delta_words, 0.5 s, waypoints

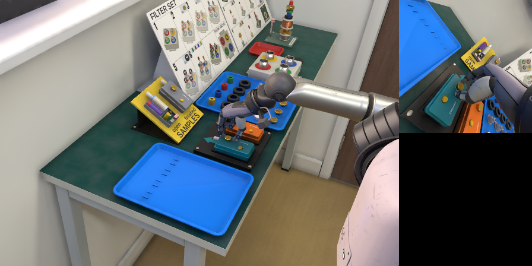R 113 642 850, -3 100 2, -91 -3 42, 12, tips 12 22 104, 13 57 106, 6 37 56, -8 35 50. Base. Camera 697, 3 60 80, 100 -6 0

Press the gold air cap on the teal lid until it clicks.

R up 14 tipaway 0 open 1t500501500i500500500m499500503r500499505 B500500500
